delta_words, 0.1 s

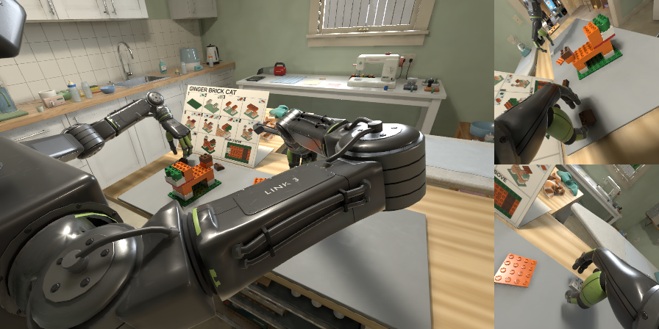R 133 408 636, 0 100 2, 47 -2 88, 45, tips 15 17 124, 23 77 125, 6 77 125, -10 40 66, -22 39 60. L -293 431 850, 2 100 -2, -85 3 53, 46, tips 15 -16 124, 24 -77 125, 6 -77 125, -10 -40 66, -22 -39 59. Base. Camera 490, -3 51 86, 100 6 0

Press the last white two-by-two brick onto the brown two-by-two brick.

R right 32 down 13 cw 7 open 1t500500500i500499500m500500500r500500500l500500500 L right 0t500500500i500500500m500500500r500500500l500500500 B500500500
